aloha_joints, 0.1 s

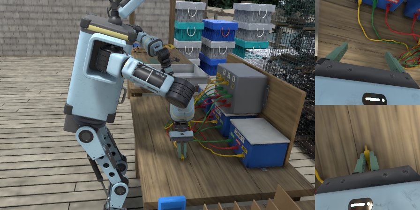R joints 90 34 -124 102 -121 82 -7, 367 -289 16, -1 -48 -87, -100 0 1, 14. L joints 115 67 -119 127 -119 63 -112, 424 312 200, 35 0 -94, 0 -100 0, 110. Torso joints 485. Base. Camera 72 -1358 738, 14 91 -38, 99 -14 3
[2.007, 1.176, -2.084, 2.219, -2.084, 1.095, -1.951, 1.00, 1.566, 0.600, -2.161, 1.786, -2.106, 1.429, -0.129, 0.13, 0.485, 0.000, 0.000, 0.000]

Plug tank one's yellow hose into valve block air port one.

[2.006, 1.176, -2.085, 2.217, -2.084, 1.093, -1.951, 1.00, 1.613, 0.603, -2.162, 1.845, -2.077, 1.453, -0.129, 0.00, 0.485, 0.000, 0.000, 0.000]
